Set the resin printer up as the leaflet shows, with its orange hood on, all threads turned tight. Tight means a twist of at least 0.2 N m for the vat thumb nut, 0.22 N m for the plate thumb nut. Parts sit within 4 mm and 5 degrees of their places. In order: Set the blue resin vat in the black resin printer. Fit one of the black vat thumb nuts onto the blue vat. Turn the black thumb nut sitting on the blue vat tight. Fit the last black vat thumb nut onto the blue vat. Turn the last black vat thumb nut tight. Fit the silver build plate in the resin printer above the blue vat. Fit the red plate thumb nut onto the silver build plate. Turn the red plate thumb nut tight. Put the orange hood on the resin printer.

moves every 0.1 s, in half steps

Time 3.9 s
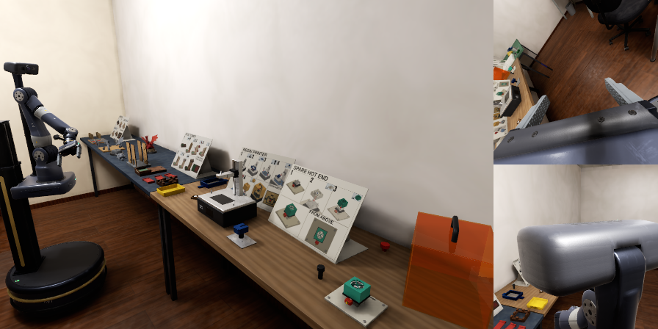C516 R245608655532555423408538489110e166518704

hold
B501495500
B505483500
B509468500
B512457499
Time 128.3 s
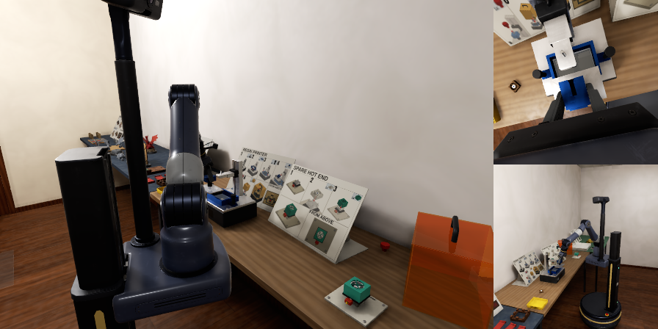C516 R454614581527594521562500421042e450515496

hold
R500496498
hold
R506496500
R514496507
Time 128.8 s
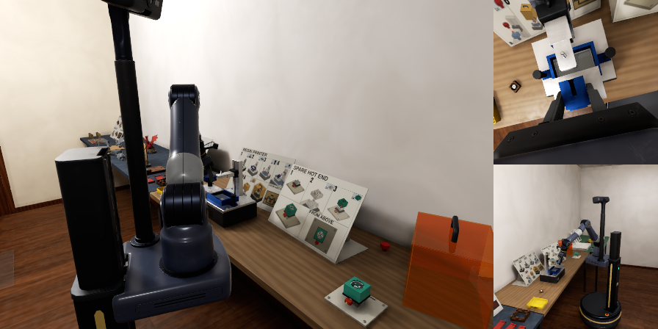C516 R455614581527594521562500422042e451515496

R517496509
R517496509500500498500
R513496509
R511498509500500500500
R510496507
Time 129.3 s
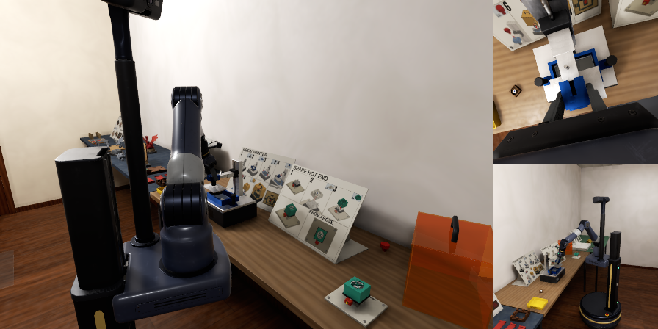C516 R459614585527594521562499422042e452517499

hold
R502496498
hold
hold
R510496507
R521494515
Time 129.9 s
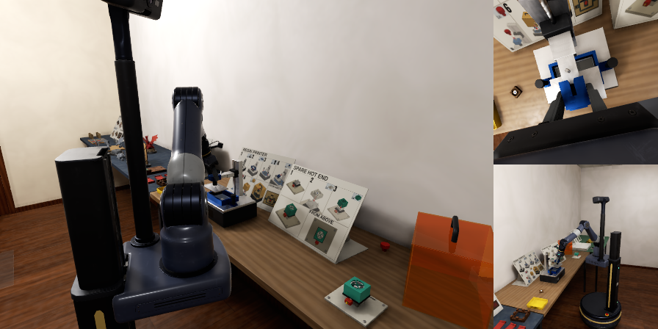C516 R460614586527594521562500421042e453517499

R527494518
R525494516
R521494513
R517494511
R511494509
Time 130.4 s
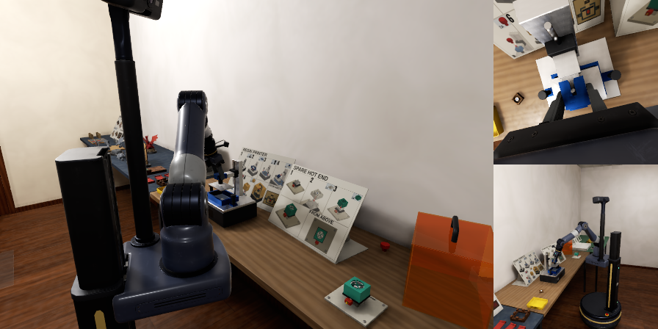C516 R466614590527594521562500421042e456520502

R510494507
hold
R504492500
hold
hold
R504496500500500500515
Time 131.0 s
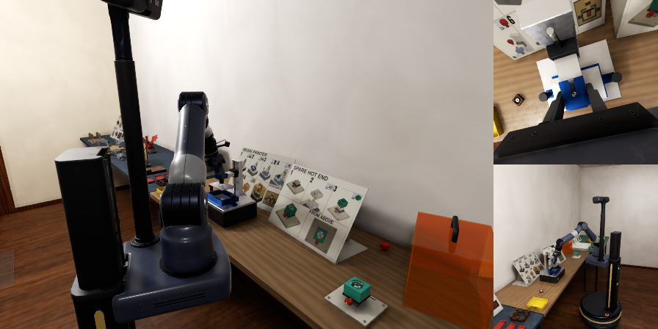C516 R467614591527594521562500422043e456521503

hold
hold
hold
hold
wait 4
R498500498
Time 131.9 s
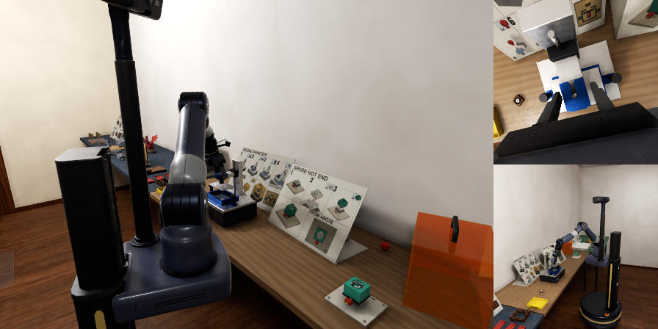C516 R468614592527594521562499421057e456521503

hold
hold
hold
R495476492
R489456487
R485446483502500500500
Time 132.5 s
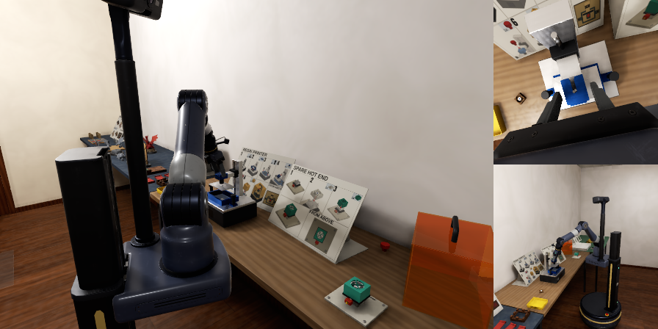C516 R466609590527594521562500421057e456518501

R485446479502500502500
R489448459505498508500
R492452441507498514500
R498460436507498512500
R500472444505498510500
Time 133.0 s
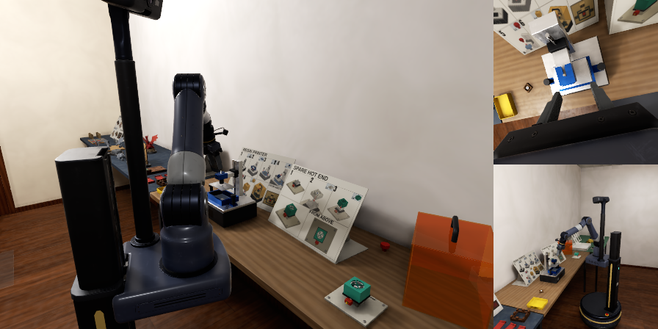C516 R463596579519595526563509423057e457505486

R500488468
hold
R500500498
hold
hold
hold
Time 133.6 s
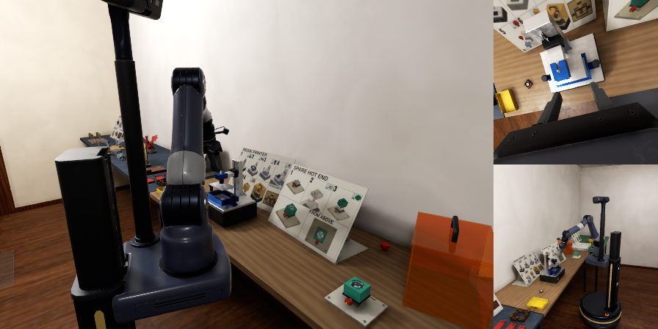C516 R463594575517595527563511423057e458503482

B503499500
B513496500
B528492500
B540489500
B549486499
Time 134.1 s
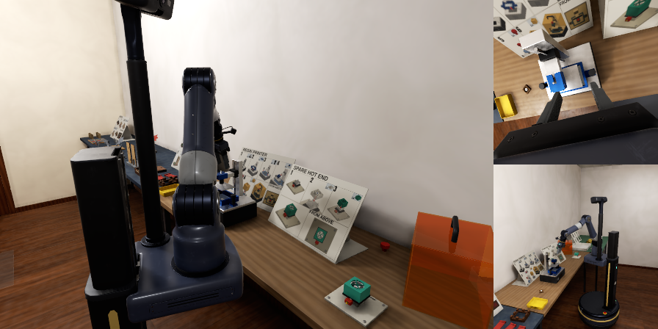C516 R475594575517595527563511423057e469503482

B554484499
B554485500
R498498498 B551486500
B544488500
B534490499
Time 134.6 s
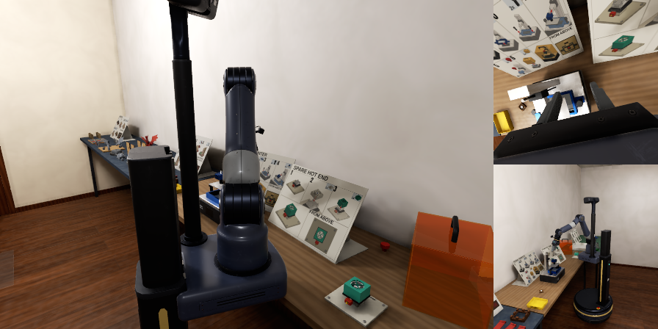C516 R504594576517595527563511423057e498503483

B520494499
hold
hold
hold
hold
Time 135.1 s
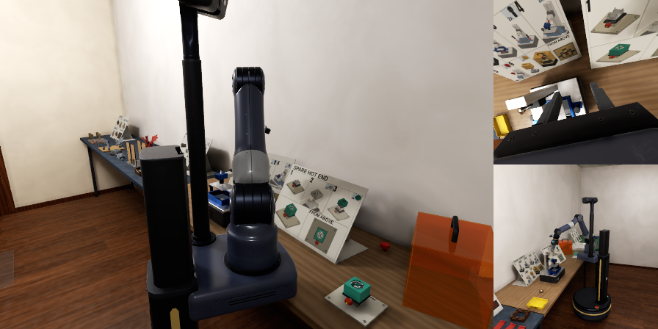C516 R509594576517595527562511423057e503503483

hold
hold
hold
R526492496502512504500
R553484493503526508500
